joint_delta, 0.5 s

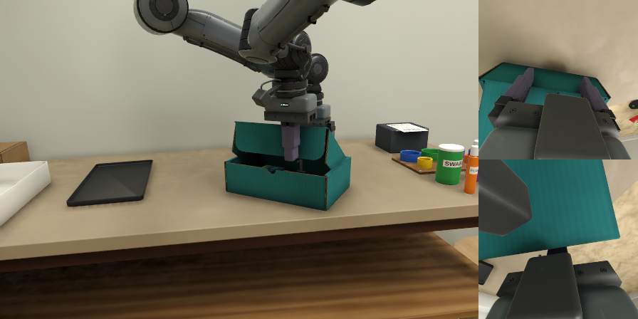R joints -24 0 -42 100 59 -69 -14, 201 -59 112, 5 -1 -100, -8 -100 0, 0. L joints 9 -7 -41 62 0 -73 38, 370 -42 68, 1 0 -100, -8 -100 0, 94. Torso joints 713. Base. Camera -501 -320 317, 84 46 -28, 47 -88 -4

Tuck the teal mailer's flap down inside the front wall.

R490461562448422513516501 L499499501499497497498501
